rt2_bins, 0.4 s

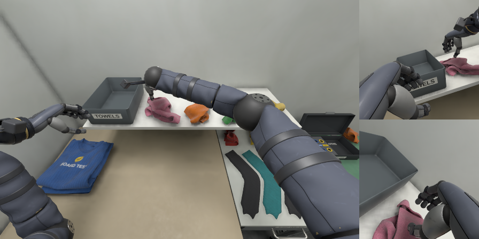R 709 138 465, 29 8 -95, 91 27 30, 40, tips 15 19 124, 21 74 125, 4 74 125, -12 75 121, -27 77 109. L 479 333 494, 37 -45 -81, -92 -5 -39, 40, tips 15 -19 125, 21 -74 125, 4 -75 125, -12 -75 121, -28 -77 109. Base. Head 0 43. Camera 133 0 831, 73 0 -68, 0 -100 0

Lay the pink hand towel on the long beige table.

0 132 130 124 128 134 113 198 128 141 125 128 121 127 128 124 127 128 126 128 128 126 128 128 128 128 127 128 128 147 128 128 128 128 128 128 128 128 128 128 128 128 128 128 128 128 128 128 128 128
